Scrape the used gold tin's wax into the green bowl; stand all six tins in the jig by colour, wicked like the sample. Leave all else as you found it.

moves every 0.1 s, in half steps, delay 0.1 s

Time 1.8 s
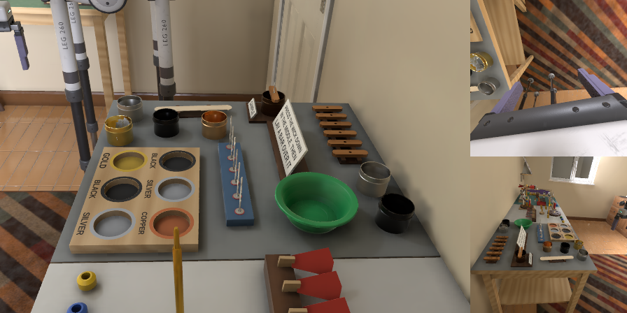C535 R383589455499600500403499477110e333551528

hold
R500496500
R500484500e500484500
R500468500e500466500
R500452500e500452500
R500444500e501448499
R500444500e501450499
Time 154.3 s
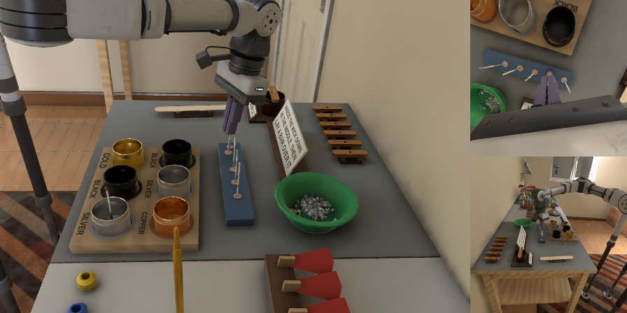C535 R504606434482598488445500584001e442538391

R407462488500514500500
R400474486500514500500
R394486486501514501500
R394494486501516501500
R394500486501516501500e405498471
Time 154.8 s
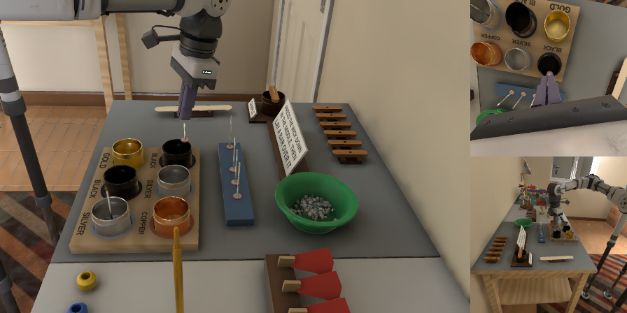C535 R480599431482598491455500590001e423531382

R399502488500516500500e409500478
R410504488500514500500
R425506490500512500500
R445504494501508501500
R463502496500504503500
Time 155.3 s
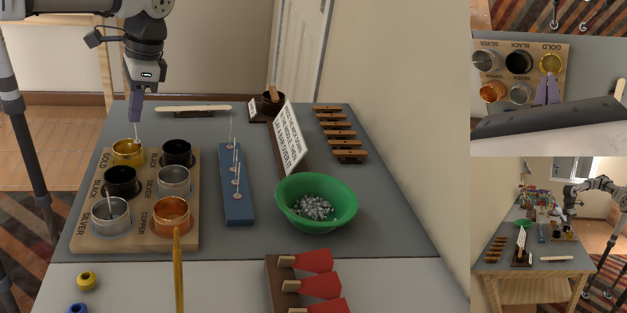C535 R457600428481598493467500594001e400530377

R482500498
hold
hold
hold
hold
R500520500
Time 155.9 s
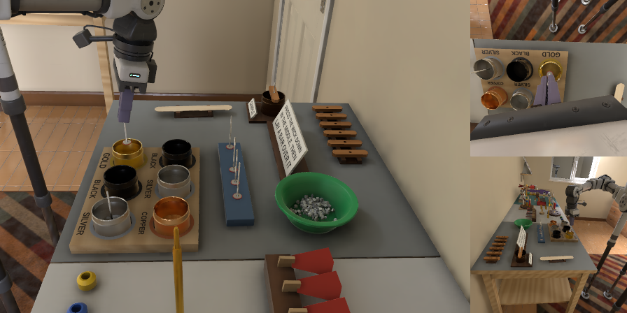C535 R454600428480598493468500595001e396530377

R499538501
R499550501
R499548501
R499540501
R499528501
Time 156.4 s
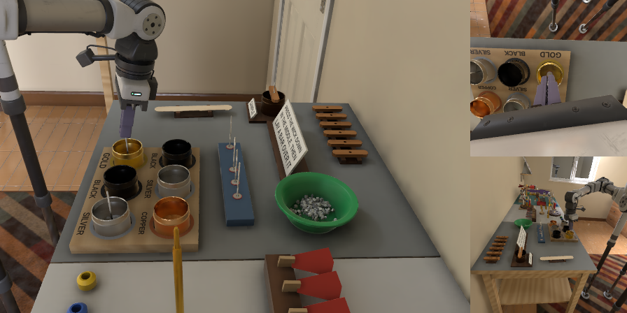C535 R454610428480598493468500595001e397534376

R501520501
R503516500
R500510500
hold
hold
R499502499500500500521
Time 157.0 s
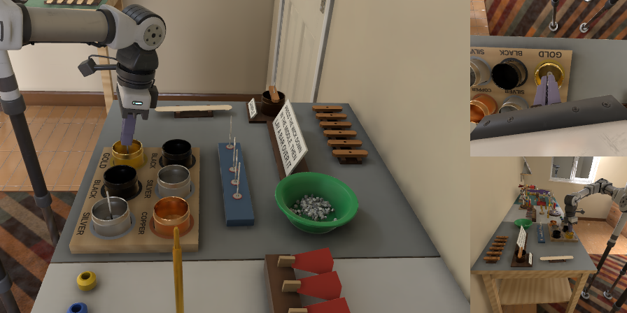C535 R454613428480598493468500595001e398536376

R499500499
hold
R500498500
hold
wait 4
R500490500
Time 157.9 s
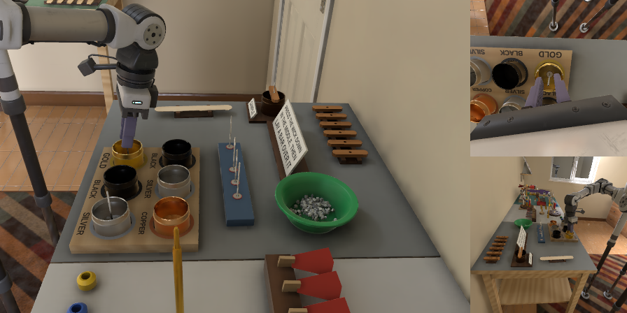C535 R454613428480598493468500595022e398536376

R500478500
R500462500e493488501
R506454497
R539458489
R579468479
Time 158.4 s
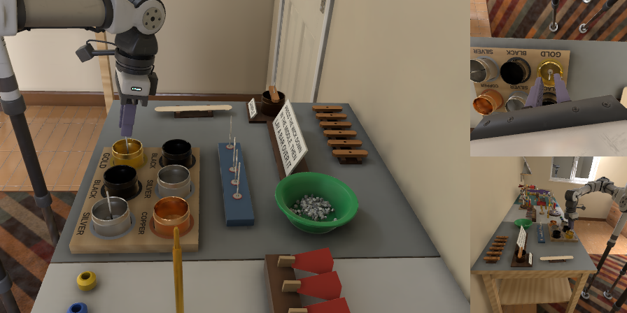C535 R455605428480598493468500595022e397533376

R604482474
R611492473
R611498473
R611498473
R611500470
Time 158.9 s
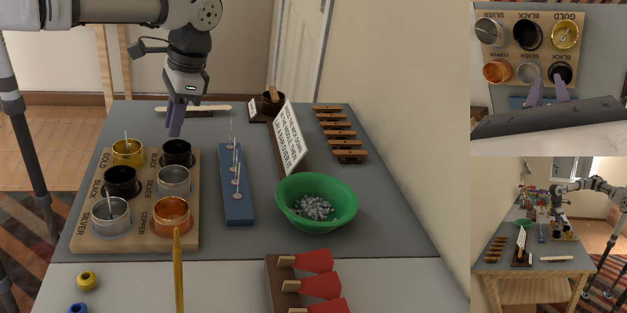C535 R481601421480598493468500595022e414532379

R610500472
R601500474
R587500476
R564500481
R543500487
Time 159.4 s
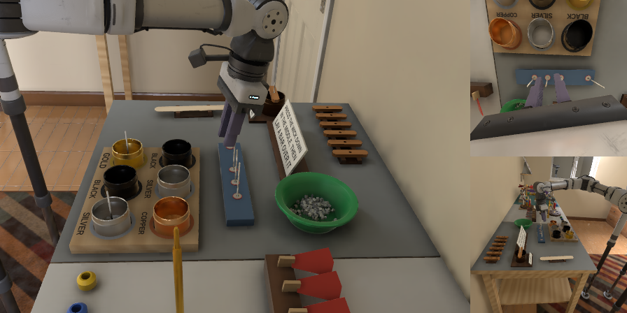C535 R506601415480598493468500595022e433534386

R521500494
R507502499
hold
hold
hold
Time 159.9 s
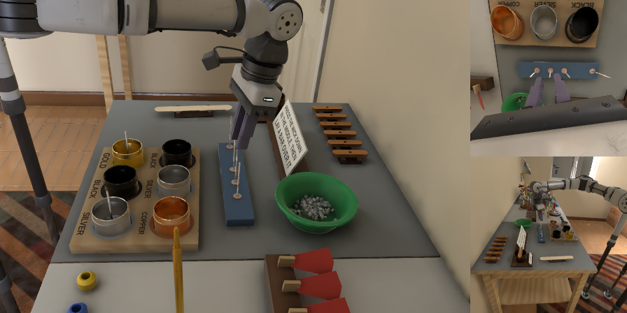C535 R510601414480598493468500595022e437534388

R500516500
R497532500
R497544500
R499542501
R499534501
R499524501
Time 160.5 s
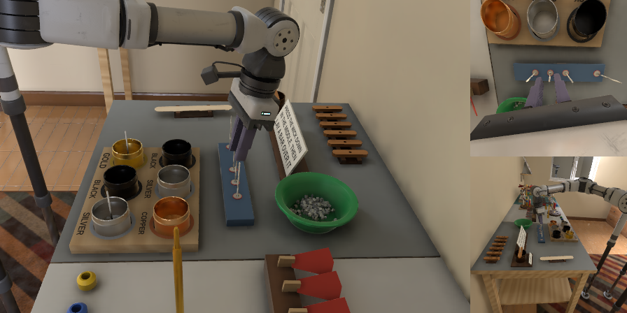C535 R510608414480598493468500595022e437538388

R500512500
hold
hold
R500500500500500500478
hold
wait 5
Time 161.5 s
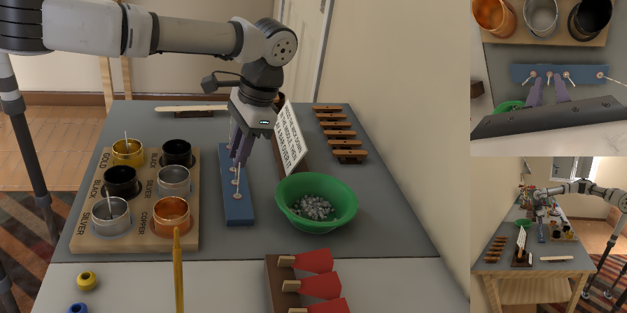C535 R509612414480598493468500595022e437539388

hold
hold
hold
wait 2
R489480497e489494494
R473460495e474484486
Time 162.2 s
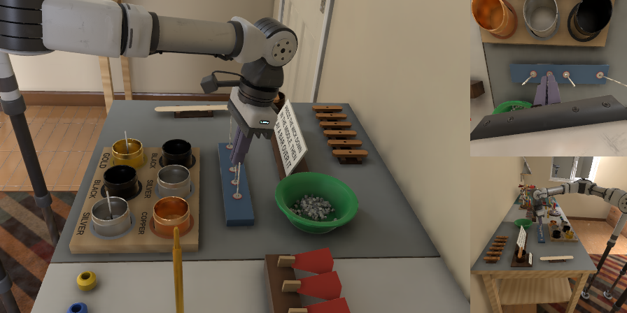C535 R509612414480598493468500595001e437539388

R447448490
R421452486
R406462484
R400474484
R396486482
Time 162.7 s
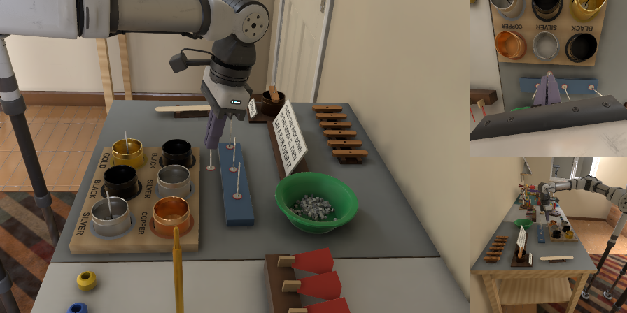C535 R495601411481598493468501595001e423533382

R393494482
R394498483
R397502483e396498488
R409504484e407504494
R423504487
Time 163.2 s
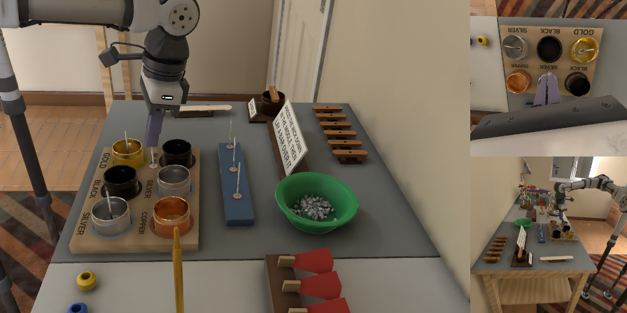C535 R468599407481598493468501595001e397530377

R445504491
R463502493
R480502496
hold
hold
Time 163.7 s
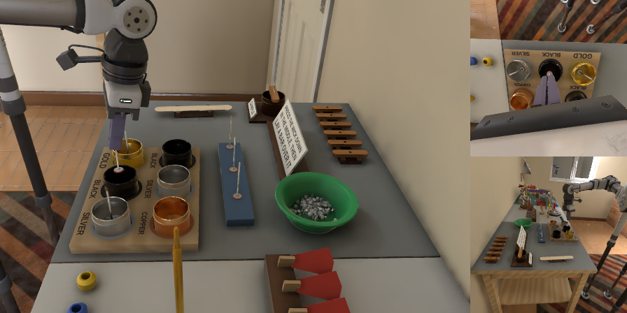C535 R455600405480598493468500595001e383530377

hold
hold
R503518500
R504538502
R503550503
R503550503
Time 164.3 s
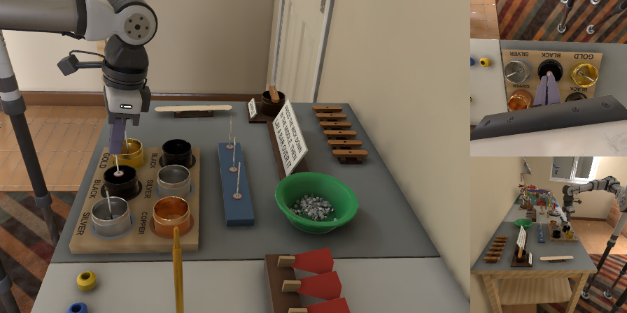C535 R455604405480598493468500595001e384532376

R501540501
R500528500
R500520500
R500516500
hold
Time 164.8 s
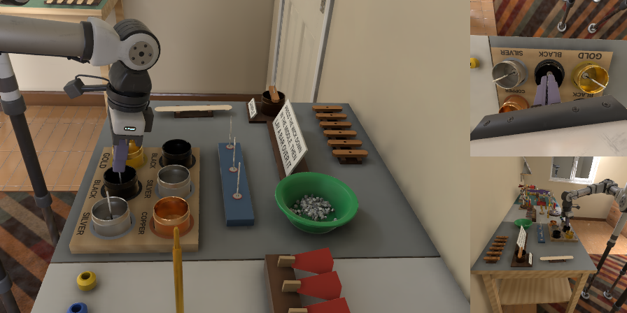C535 R456613405480598493468500595001e386536376

hold
R500502500501500499521
hold
R500500500
hold
